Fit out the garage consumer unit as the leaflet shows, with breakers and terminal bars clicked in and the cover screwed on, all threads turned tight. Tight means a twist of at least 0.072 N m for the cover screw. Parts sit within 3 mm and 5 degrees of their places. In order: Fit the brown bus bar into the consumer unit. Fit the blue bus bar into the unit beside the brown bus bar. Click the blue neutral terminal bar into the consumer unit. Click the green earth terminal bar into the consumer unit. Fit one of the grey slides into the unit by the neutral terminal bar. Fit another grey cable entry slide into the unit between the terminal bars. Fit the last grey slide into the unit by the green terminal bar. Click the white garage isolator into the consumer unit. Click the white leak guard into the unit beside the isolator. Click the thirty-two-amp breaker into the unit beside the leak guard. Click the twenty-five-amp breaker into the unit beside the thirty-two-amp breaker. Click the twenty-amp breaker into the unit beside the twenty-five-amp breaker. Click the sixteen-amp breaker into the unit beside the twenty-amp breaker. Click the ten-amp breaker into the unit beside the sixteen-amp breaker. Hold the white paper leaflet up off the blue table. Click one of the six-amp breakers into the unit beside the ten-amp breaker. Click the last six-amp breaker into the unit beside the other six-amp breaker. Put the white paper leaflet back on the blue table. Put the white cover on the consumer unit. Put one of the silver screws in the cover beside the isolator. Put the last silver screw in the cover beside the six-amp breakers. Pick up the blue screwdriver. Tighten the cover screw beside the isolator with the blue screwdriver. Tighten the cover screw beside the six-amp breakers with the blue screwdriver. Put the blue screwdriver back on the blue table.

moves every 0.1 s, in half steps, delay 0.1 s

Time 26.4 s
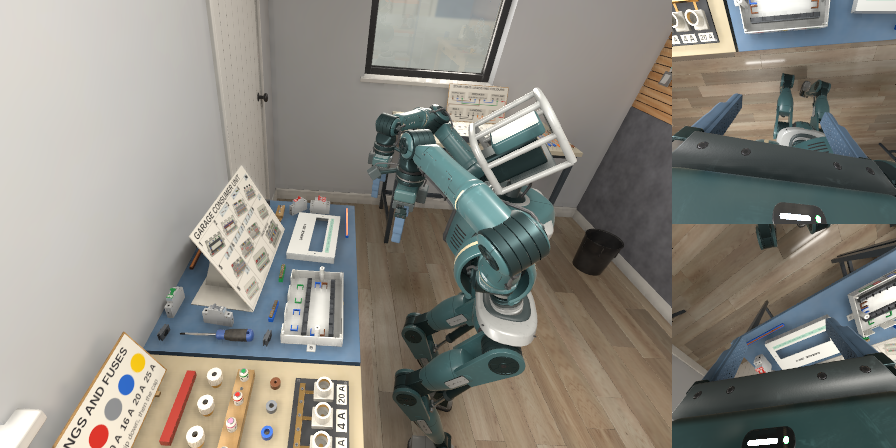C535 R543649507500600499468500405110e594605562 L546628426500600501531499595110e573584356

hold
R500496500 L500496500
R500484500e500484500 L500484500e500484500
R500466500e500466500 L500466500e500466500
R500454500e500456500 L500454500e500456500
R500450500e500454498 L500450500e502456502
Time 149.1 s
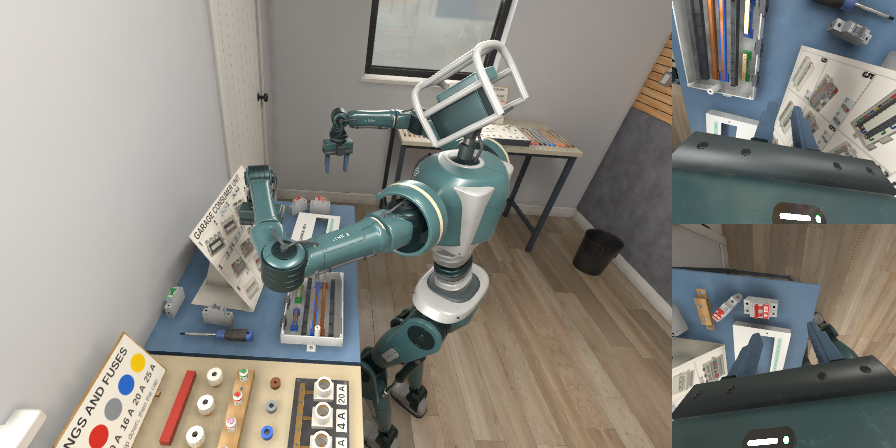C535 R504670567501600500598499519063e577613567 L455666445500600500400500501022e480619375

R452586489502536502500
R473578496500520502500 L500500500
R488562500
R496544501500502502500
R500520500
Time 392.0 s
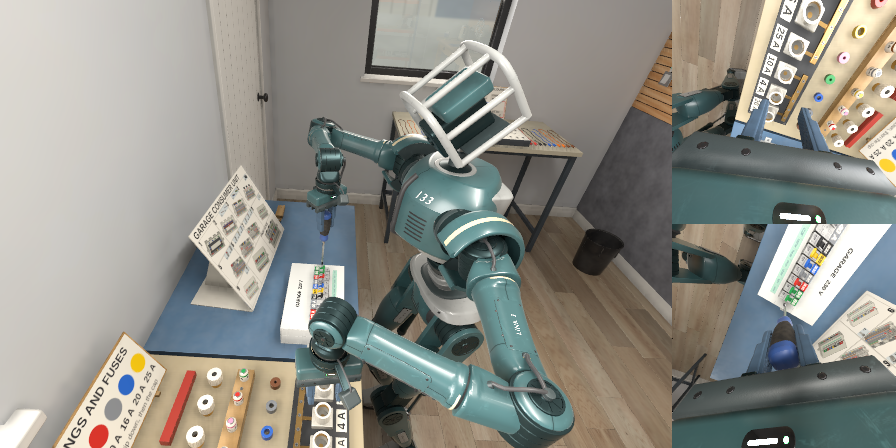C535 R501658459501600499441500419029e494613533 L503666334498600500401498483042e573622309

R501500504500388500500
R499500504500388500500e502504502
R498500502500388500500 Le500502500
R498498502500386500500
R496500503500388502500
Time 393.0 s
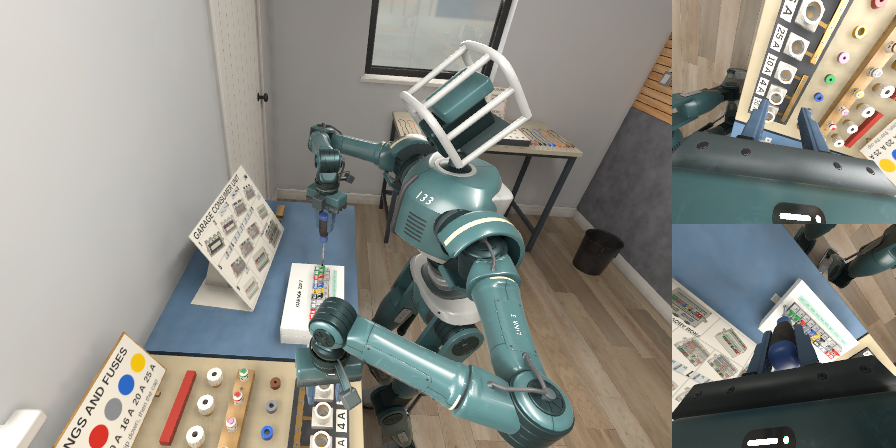C535 R500659460501600499581499442029e494618534 L503666334498600500401498483042e573622309

hold
R500506500500548500500
R502506500500596500500
R502506498500612500500
R502506498500614500500
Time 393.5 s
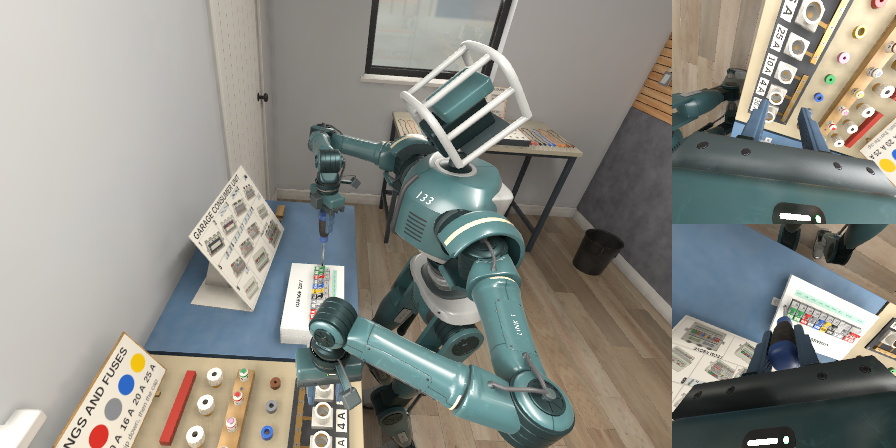C535 R501659460501600499538499408029e494618534 L503666334498600500401498483042e573622309

R499506496502616500500e498490498
R499506496502614500500
R499506496500614500500
R500506498500614502500e500492502
R498506498500614502500
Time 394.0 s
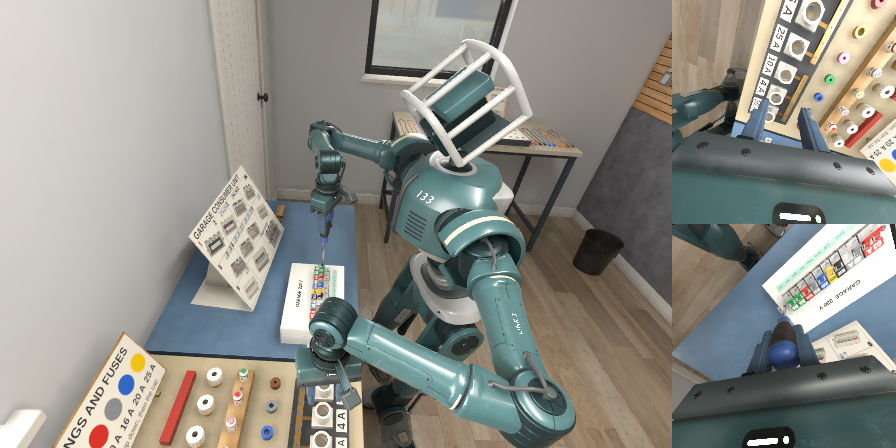C535 R501659459501600499437500422029e494615533 L503666334498600500401498483042e574622309

R496506499502616500500
R496506499502614500500
R496506499502614500500e500486500
R496506501502614500500
R496506501502616502500
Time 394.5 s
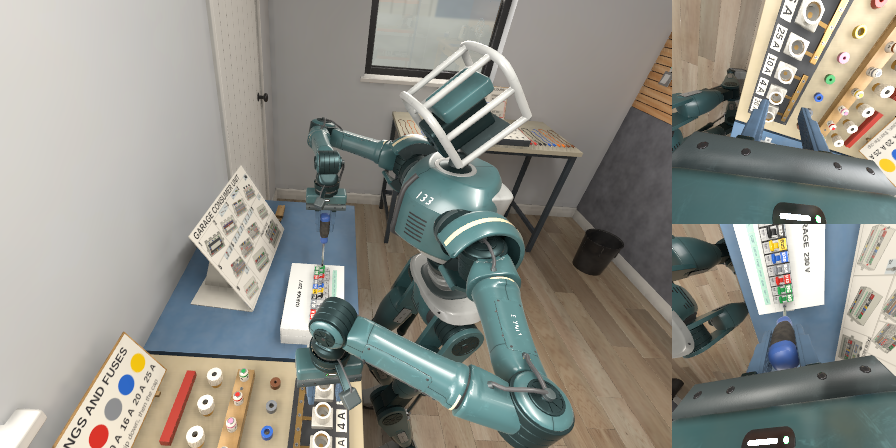C535 R500659458501600499402501518029e494612533 L503666334498600500401498483042e573622309

R496506503502616500500
R496506503500616500500
R497506505500616500500
R496506503502616500500e503484504
R498506502502616500500
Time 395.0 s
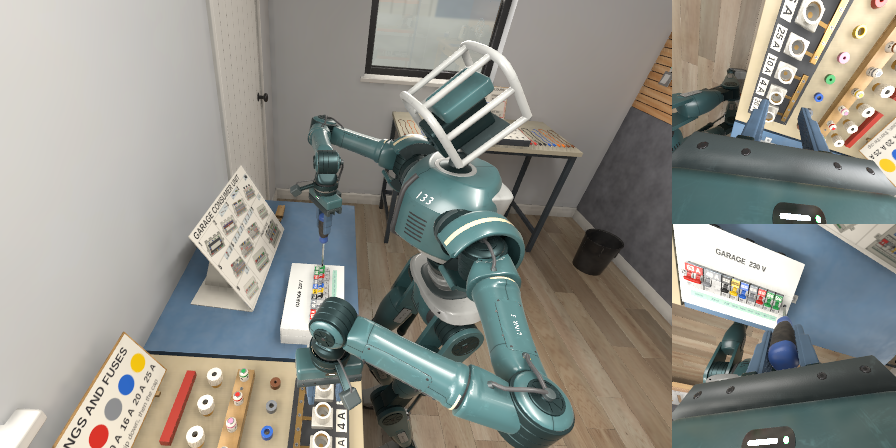C535 R499659458501600499469501595029e494609534 L503666334498600500401498483042e573622309

R499506504502616500500
R499506506500614500500
R501504504500606500500
R500496502502564500500
R500490500502516500500
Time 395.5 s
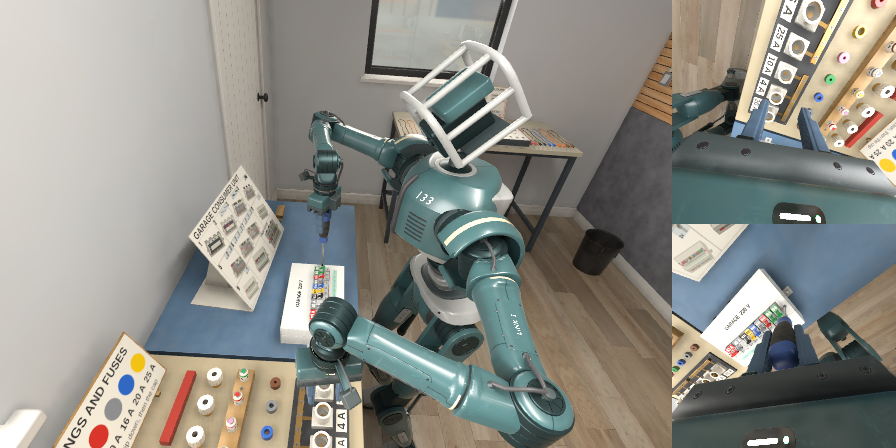C535 R499659459501600500556500583029e495607535 L503666334498600500401498483042e573622309

R500488500500458500500
R500494498500412500500
R499500496500392500500e497504494
R499500496500388500500
R501498496500388500500
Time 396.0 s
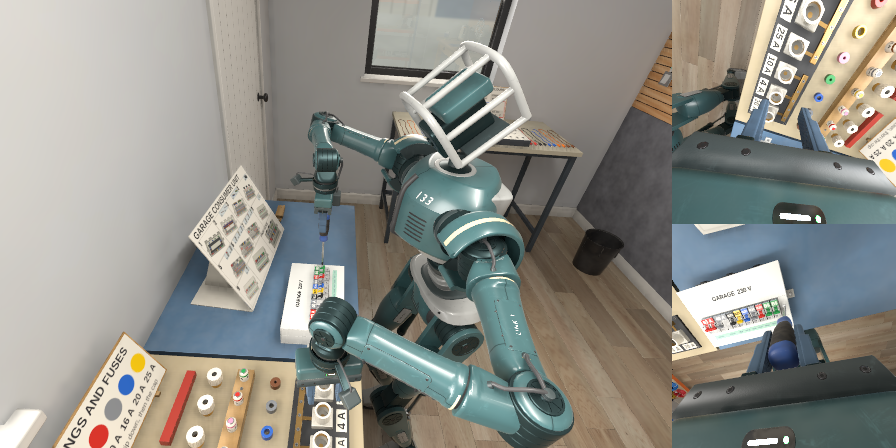C535 R499658459501600500484500599029e494608534 L503666334498600500401498483042e573622309

R504500497498388500500
R504502497498388500500
R504500499500388500500
R504500499500386500500e498508498
R504500499500388500500
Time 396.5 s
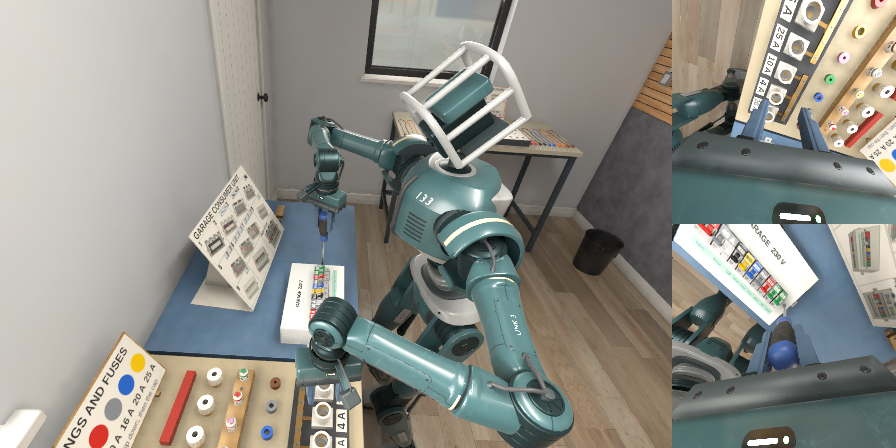C535 R500658458501600499406501533029e494612533 L503666334498600500401498483042e573622309

R504500501500388500500
R502500502500388500500
R502500502500390500500e500506500
R502500502500388500500
R503498504500388500500
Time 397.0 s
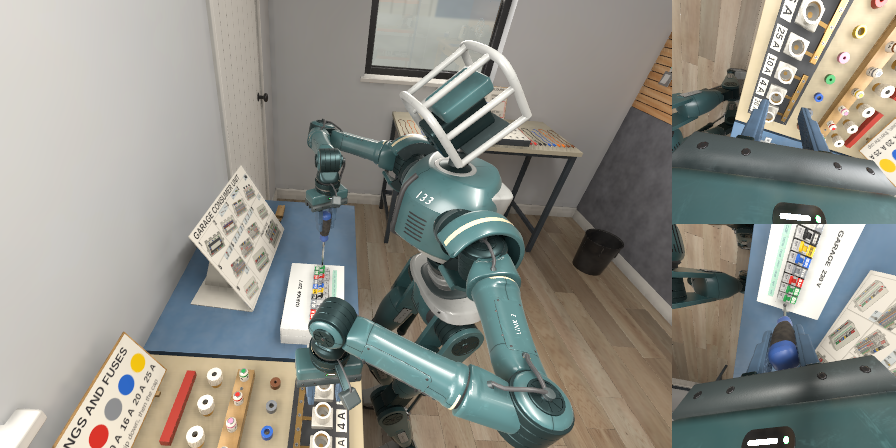C535 R501658458501600500425501434029e493615533 L503666334498600500401498483042e573622309

R501498504500388500500
R501500504500388500500
R501500504500388500500e501508506
R499500504500388500500
R498500502500388500500
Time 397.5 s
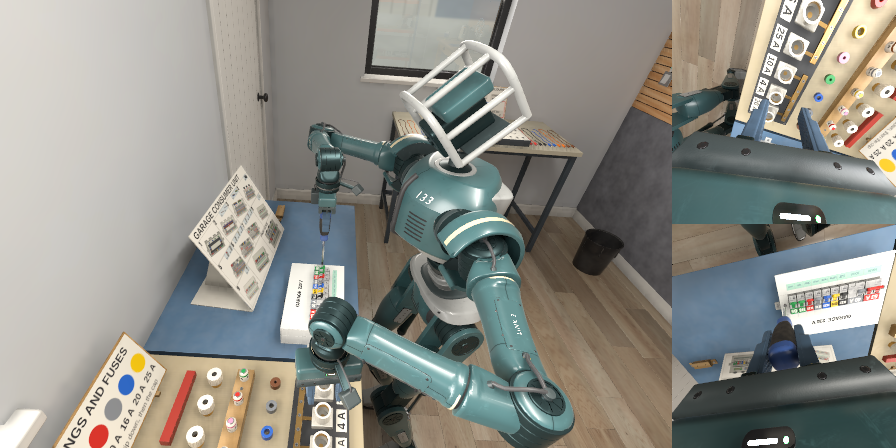C535 R501658460501600500523499403029e494618533 L503666334498600500401498483042e573622309

R496502503500388500500e503496504 Le498500500
R496506503500396502500e503484510
R498510500500434502500 Le500502500
R500512500500478500500e501502504
R500510500e500500502
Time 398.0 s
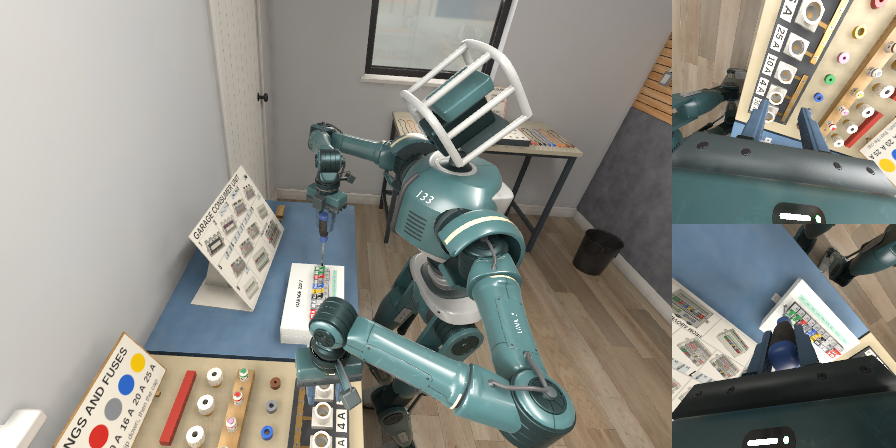C535 R500659460501600499581499442029e494617534 L503666334498600500401498483042e574621309

Re500498500 Le500504500
hold
hold
R500506500500548500500
R502506500500596500500
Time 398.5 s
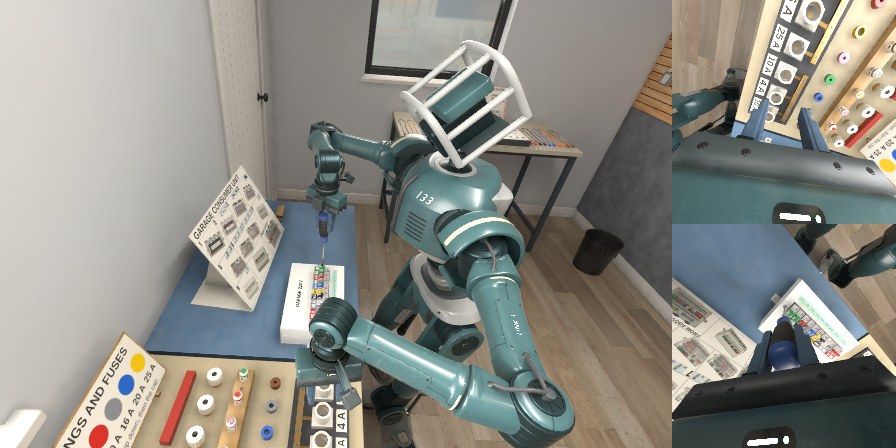C535 R500659460501600499572499431029e494616534 L503666334498600500401498483042e573622309

R502506498500612500500
R502506498500614500500e500492500
R499506496500616500500
R499506496500614500500
R499506496500616500500e499490496
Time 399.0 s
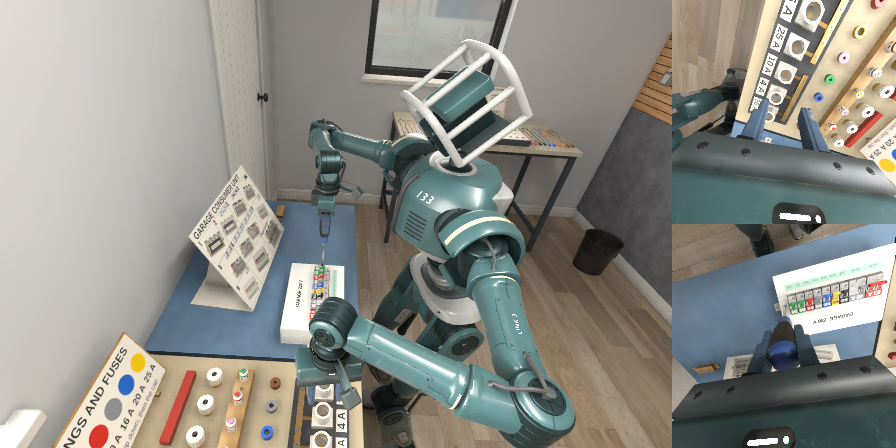C535 R501659459501600499475500403029e494614534 L503666334498600500401498483042e573622309

R497506496500616500500
R497506496500614500500
R498506498500614502500
R498506498500616502500e501486496
R496506499502614500500
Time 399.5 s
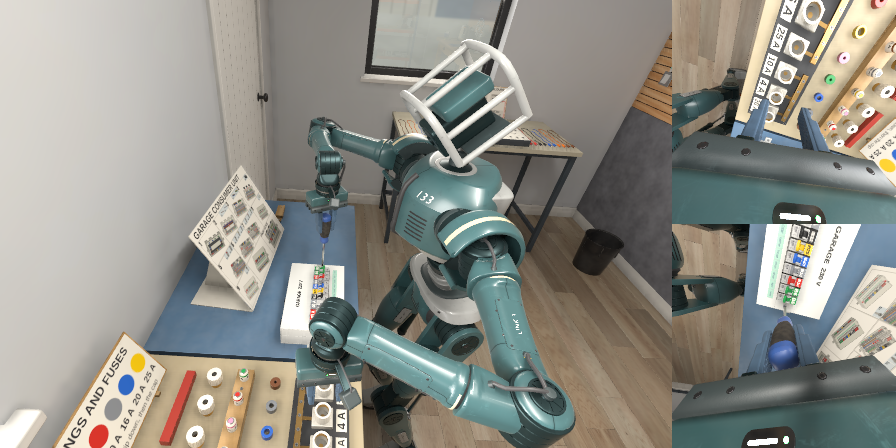C535 R500660458501600499401501487029e494611533 L503667334498600500401498483042e573622309

R494506499502614500500
R496506501500614500500
R496506503500616502500
R496506503500614500500e503490504
R496506503502616500500
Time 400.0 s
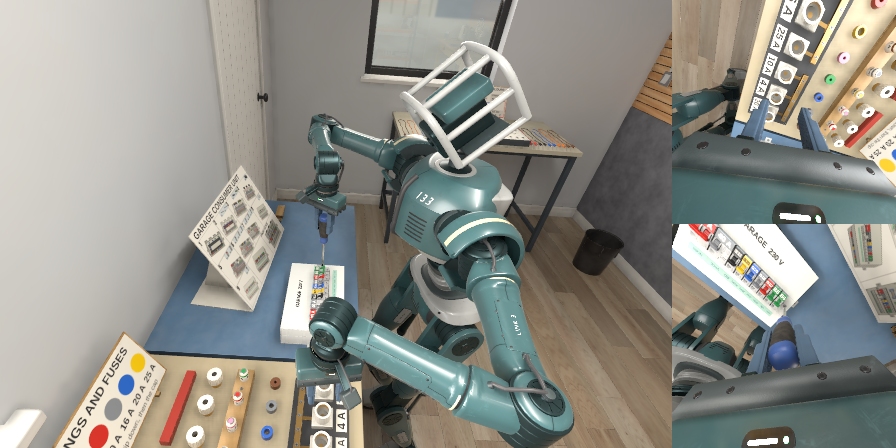C535 R499660458501600499433501574029e494609534 L503666334498600500401498483042e573622309

R496506503502614500500
R499506504500614500500e505490505
R499506504500616500500
R499506504500614500500
R499504504500606500500
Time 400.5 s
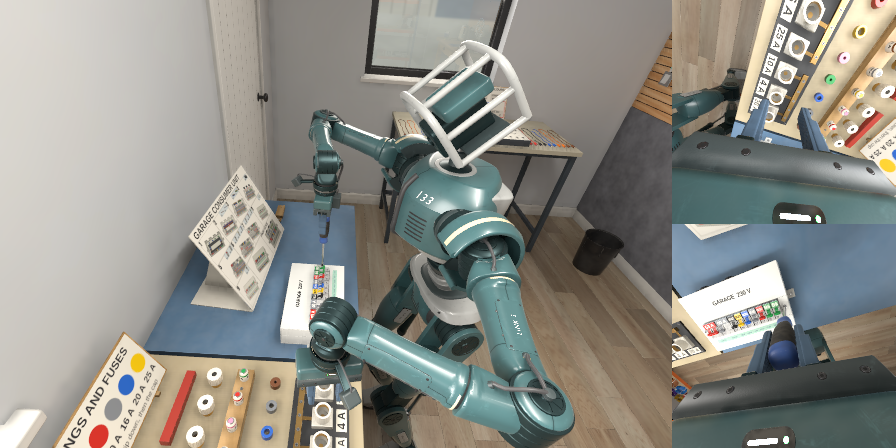C535 R499660459501600499532500595029e495606535 L503666334498600500401498483042e573622309

R500496502500566500500
R500490502500516500500
R500488498500458500500e500494500
R499494496500412500500e497502496
R499498496500390500500
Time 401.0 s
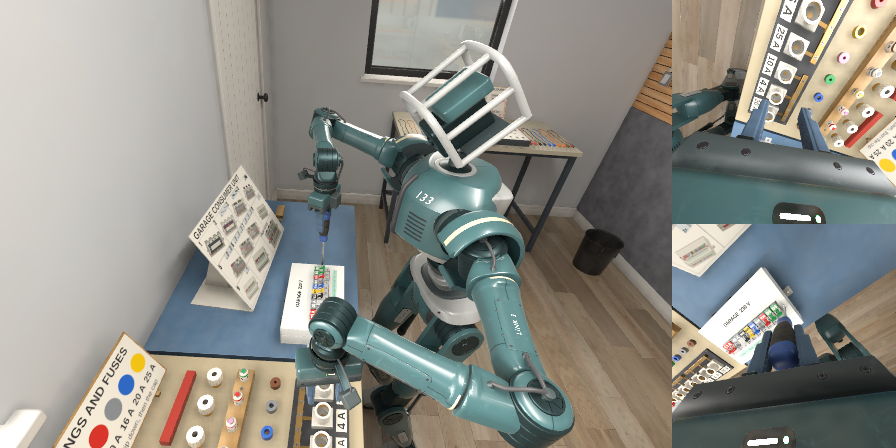C535 R499658459501600499527500596029e495605534 L503666334498600500401498483042e573622309

R501500496500388500500
R502500498500388500500
R502500498500388502500e497506496
R504500497500388502500
R504500497500388500500
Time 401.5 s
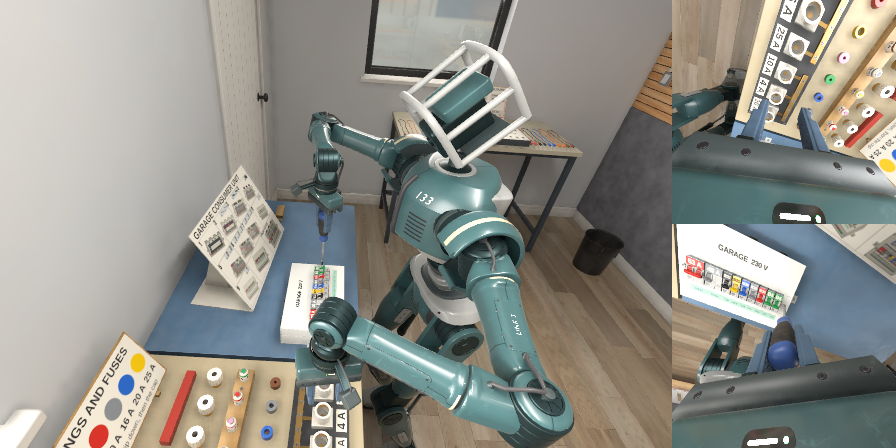C535 R499658458500600500428500569029e494608533 L503666334498600500401498483042e573622309

R504500499500388500500
R504500499500388500500
R504500501500388500500e500504500
R502500502500388500500
R502500502500388500500
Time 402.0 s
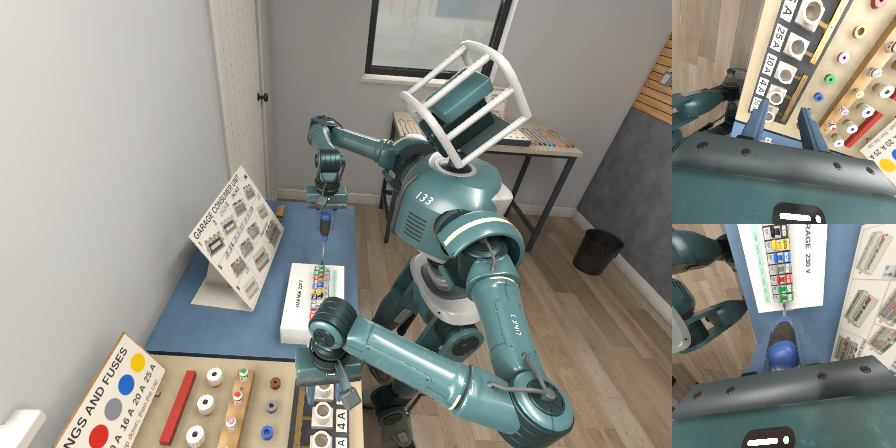C535 R500658458501600499405500470029e494611533 L503666334498600500401498483042e573622309

R503500504500388500500
R503500504500386500500
R501500504500388500500
R501500504502386500500e500504498
R501500504502388500500
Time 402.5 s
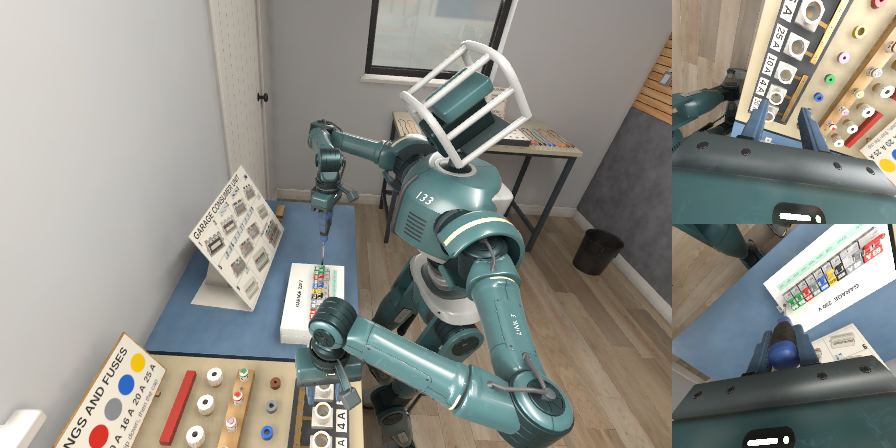C535 R501658459501600500492500400029e494615533 L503667334498600500401498483042e573622309

R498498502500388500500
R496498503498388500500
R497502505500386500500e501510506
R498506502500396502500
R500512500500436500500
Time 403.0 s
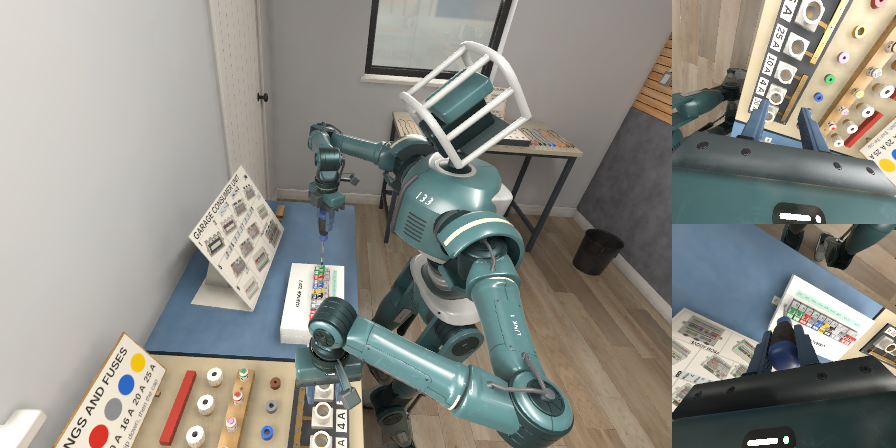C535 R500659460501600499579499439029e494618534 L503666334498600500401498483042e573622309

R500514500500478500500
hold
hold
hold
R500506500502548500500
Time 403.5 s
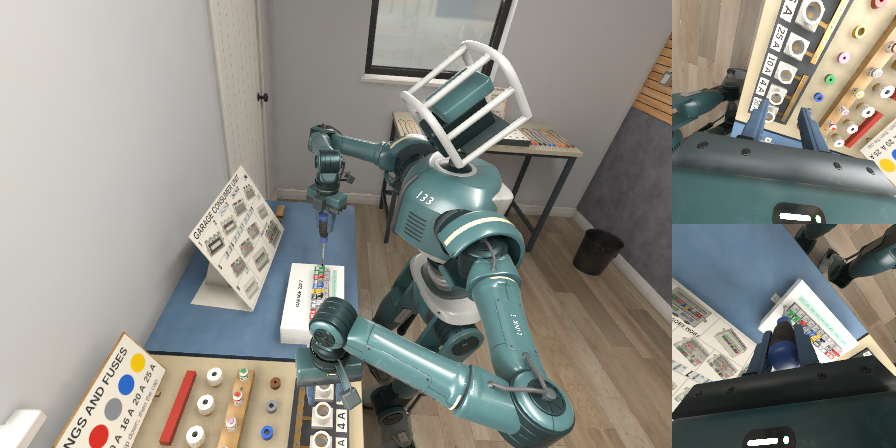C535 R500660460501600499581499442029e494619534 L503666334498600500401498483042e573622309

R502506498502596500500
R502506498500612500500e500492500
R502506498500614500500
R500506498500616500500
R499506496500610500500
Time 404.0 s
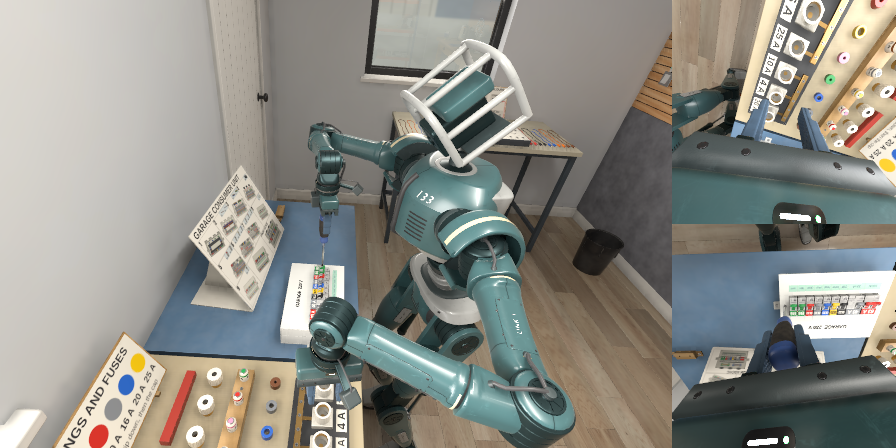C535 R501660459501600499486500401029e494617533 L503666334498600500401498483042e574622309

R500506498500592502500e500492500
R500506498500572502500
R498506498500564500500
R498506498500562500500
R498506498500562500500
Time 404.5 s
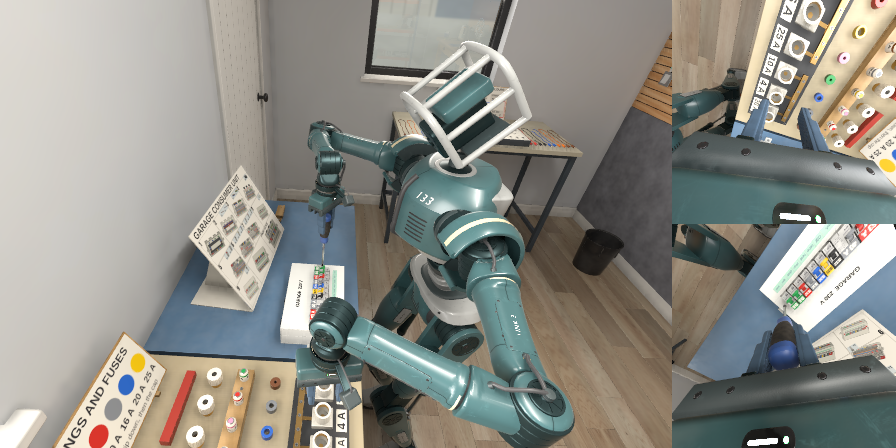C535 R501660458501600499428500430029e493615533 L503666334498600500401498483042e573622309

R498506498500562502500
R498506498500562502500e500492500
R498506498500560500500
R498506498500562500500
R498506498500560500500
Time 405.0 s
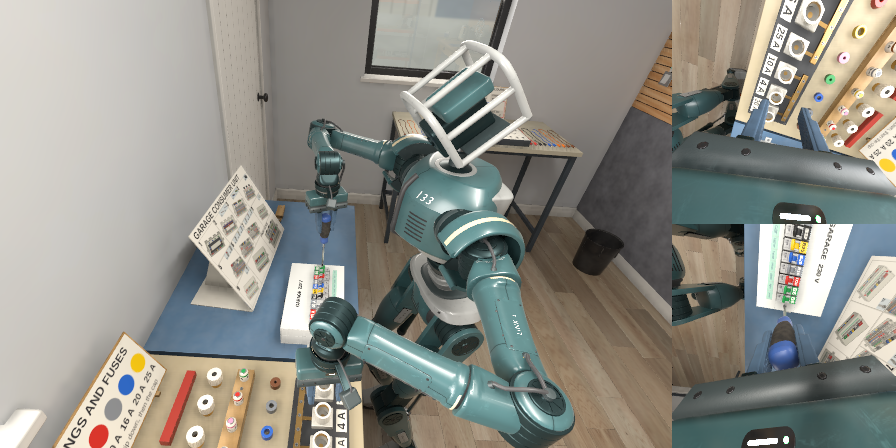C535 R500660458501600500403501474029e493614533 L503666334498600500401498483042e573622309

R498506500500562500500
R498506500500562500500
R498506500500562500500
R498506500500560500500e502490500
R500500500500492500500
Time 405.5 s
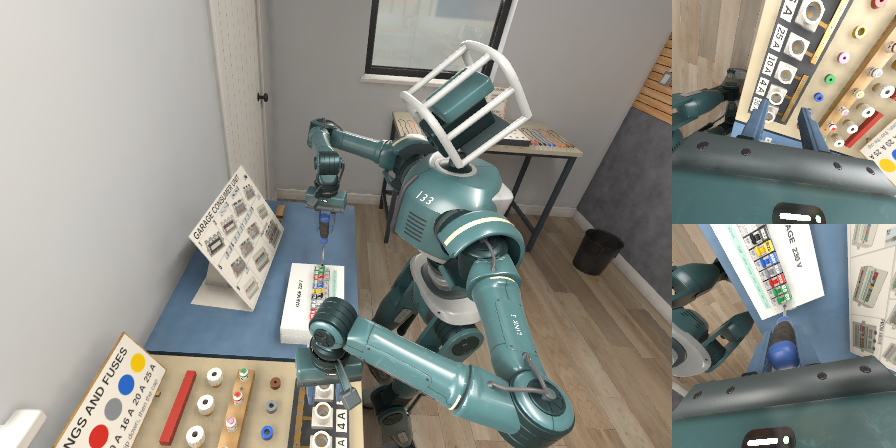C535 R500660458501600500404501527029e494612533 L503666334498600500401498483042e573622309

R500500500500470500500
hold
hold
hold
R500492500 L499482508500500500504
R500484500 L497464519
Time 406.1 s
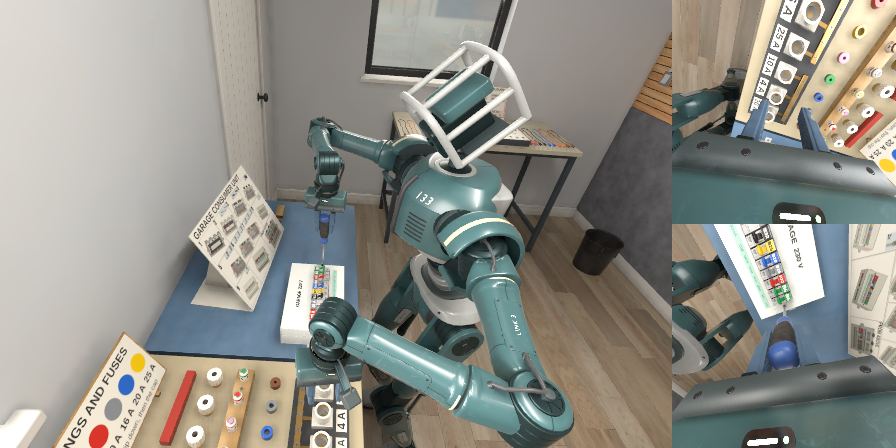C535 R500660458501600500401501515029e494612533 L503666335498600500401498483042e573622309

R496476501500496502500 L493458544
R492472499500490502500 L491464570
R479472497501474506500 L487472589
R465476493500456512500 L485482599
R451480485498442516500 L484490606510500502500
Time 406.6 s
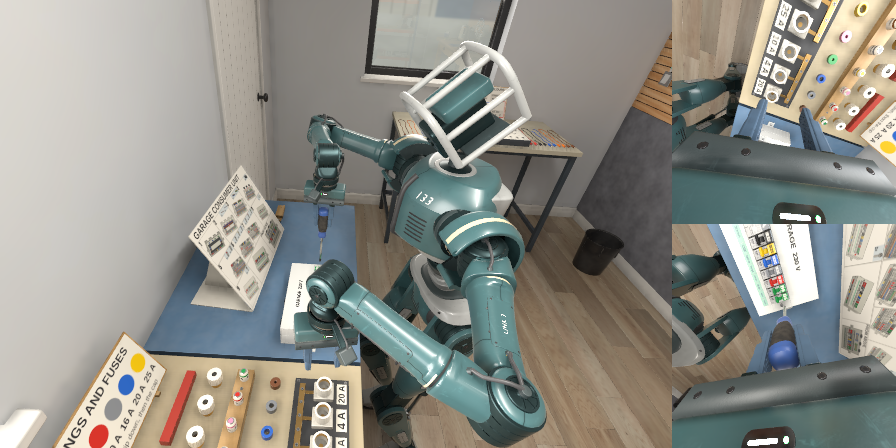C535 R495652457496600499400496496029e493609532 L500656355498600500401498483046e558623312

R448486476497432519500 L482494608523500505500e448506520
R450490465493428519500 L482496608533500505500e466506513
R455494458491428520500 L482498610541500506500
R464496453489428518500 L482498610546500507500
R474498447486428516500 L482496610546502507500
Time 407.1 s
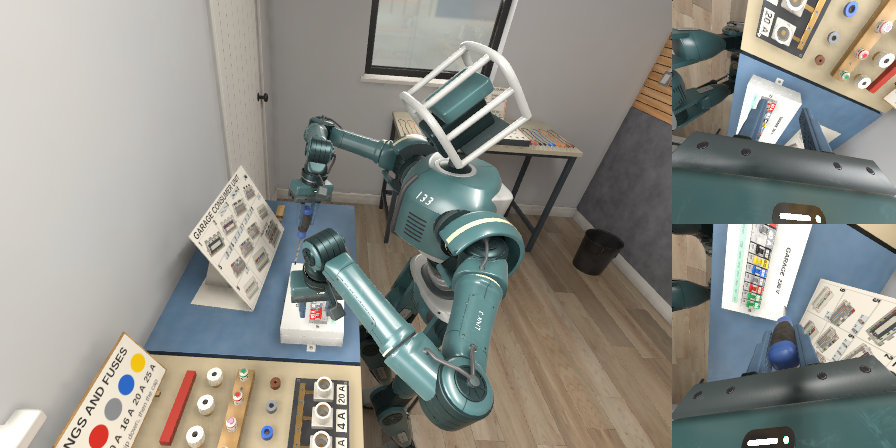C535 R483650449483598486422478441029e492612529 L495655382494596527402498483046e547626316

R485500442482428515500 L483494612546502507500
R497500442481428511500 L484494608546500507500
R510502444481426509500 L486494595541500506500
R520504448481428507500 L488494577533500507500
R526508460482438503500 L488496556525500506500
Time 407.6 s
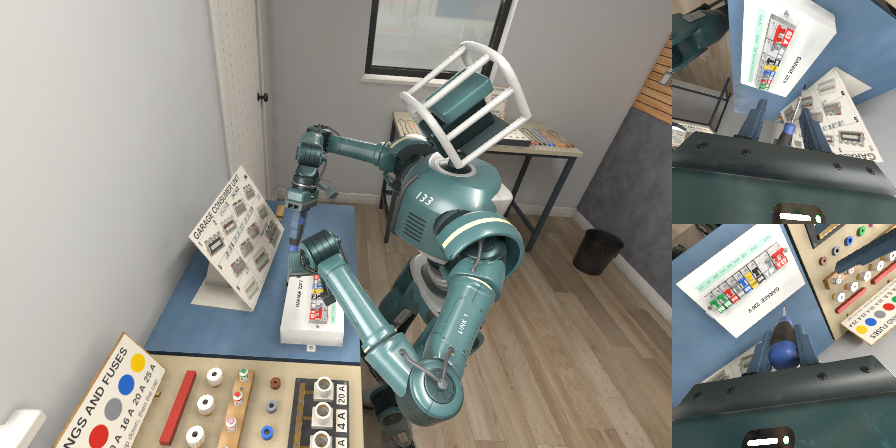C535 R482650433492591460480459411029e491620527 L490653410488578562401499483046e541635322

R528510469484446500500 L494498539517502504500
R523514480488462502500 L497498519508500501500
R517516489494478501500 L499500504
R508512497498490500500
R502504500
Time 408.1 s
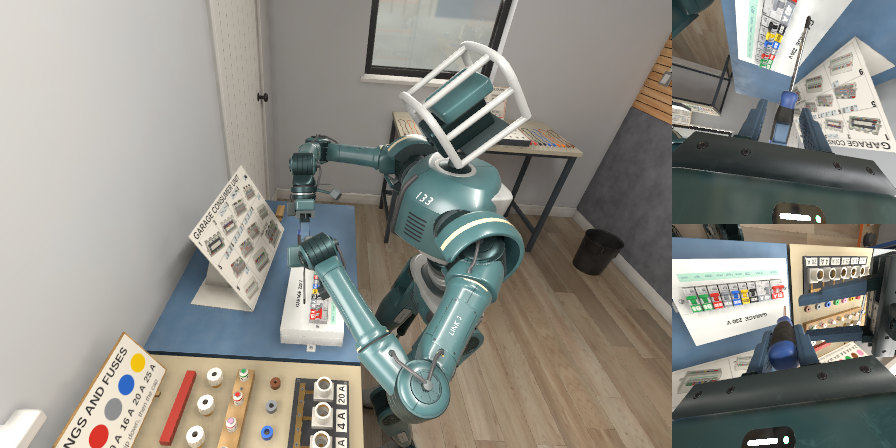C535 R488654427508586450513449415029e491626526 L489653417487571570402498483046e540638323

hold
L500500500
L498502502
L494510511
L491520520498502500500
L492526526
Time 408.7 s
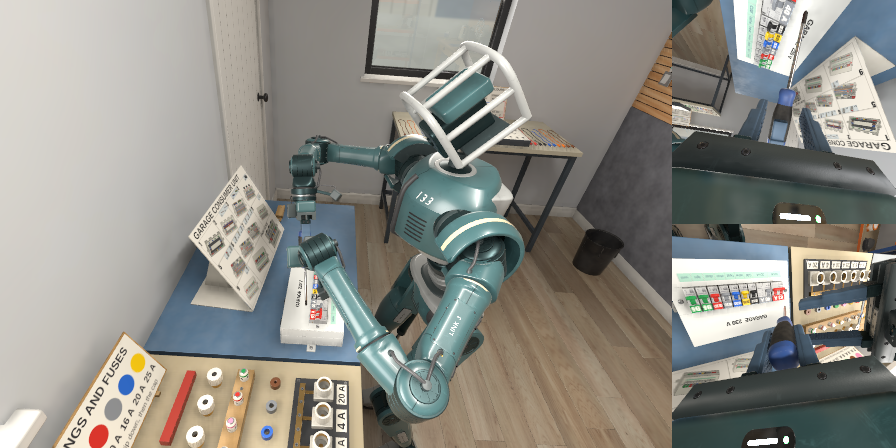C535 R488654427508586450513449415029e491626526 L488654419487571569401498483046e538639325

L492528526
L495522521
L498512512
hold
hold
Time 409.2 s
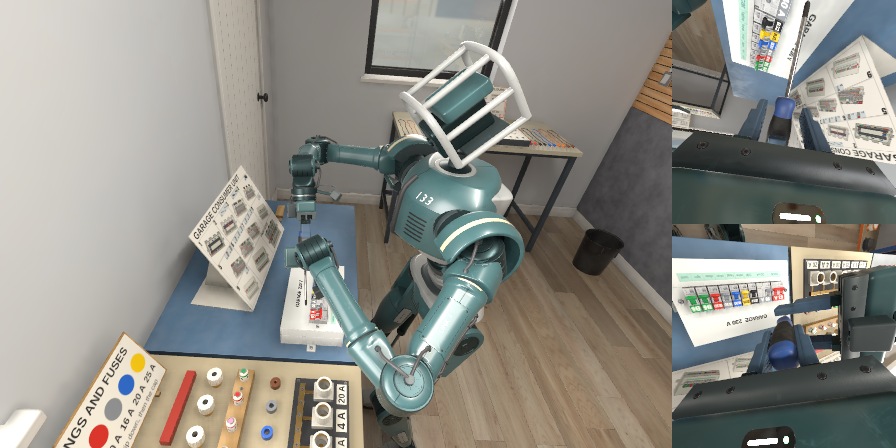C535 R488654427508586450513449415029e491626526 L486660424487571569401498484046e535641328

L500500500500500500460
L500500500500500500460
L500500500500500500460
L500500500500500500465
R500500500500498498500
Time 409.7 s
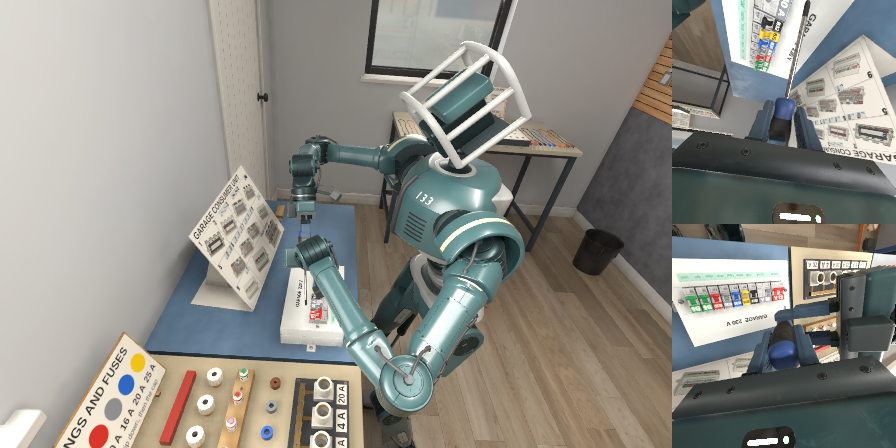C535 R488654427508586450513449415029e491626526 L486660424487571569401498484027e535641328

hold
hold
hold
R502500500500500500515
hold
hold
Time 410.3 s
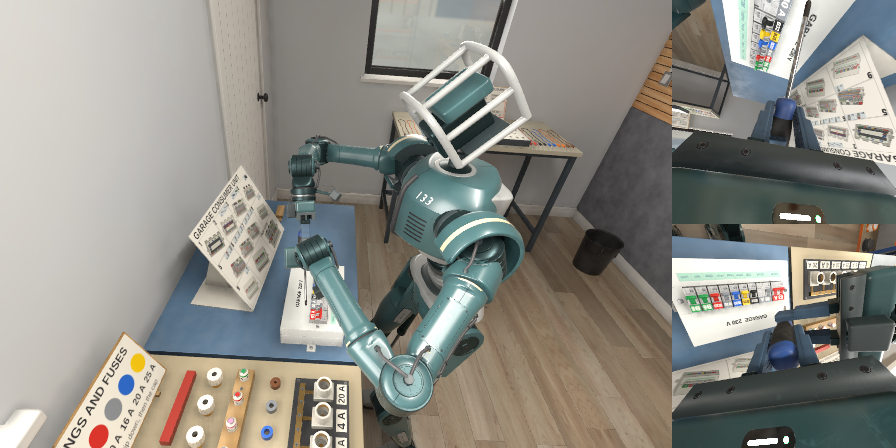C535 R488654427508586450513449415037e491626526 L486660424487571569401498484027e535641328

hold
R499492506
R498478514
R497460523e505478517
R495446533e508468523 Le500496500
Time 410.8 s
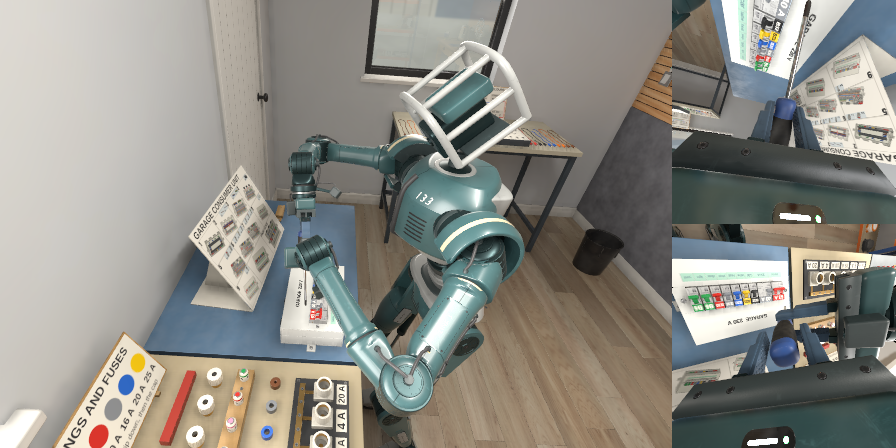C535 R488649430508586450513449415044e491624529 L486660424487571569401498484027e535641328

R494446539 L495494497496506499500
R494462541504504501500 L487488492486516498500
R490478556510510500500 L473488484476528500500
R486488579514514500500 L462490476464540502500
R483492598516516502500 L451494471454550503500
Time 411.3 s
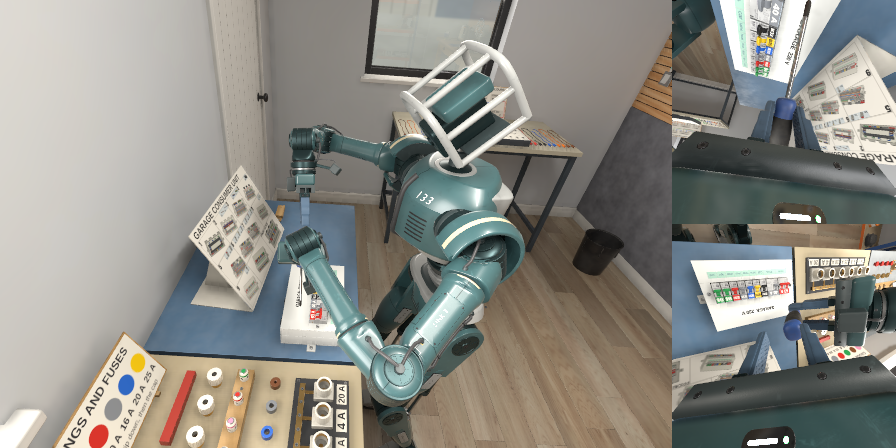C535 R485640444505589455508455411044e496618538 L481658421501582557400498505027e526635334

R480496610518520501500 L445498468451556508500
R481500614520520499500 L440500465450556516500
R481500616522520499500 L435500461451558522500
R483502616520520499500e553486553 L434502464454558527500
R483502614520520497500 L430502466456558531500
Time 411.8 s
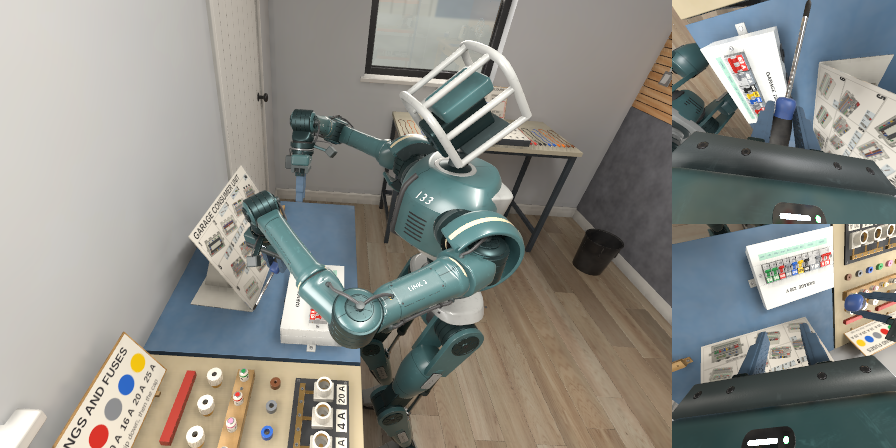C535 R479639476498596472490472405044e509615555 L465658411505599510418499557027e512620352

R483504616520520497500 L426506467463560534500
R481510616520520497500 L424514469471562533500
R483520612519520495500 L425528471484564525500
R484532606519520495500 L426548477494566513500
R487552597517518495500 L432572480499562504500
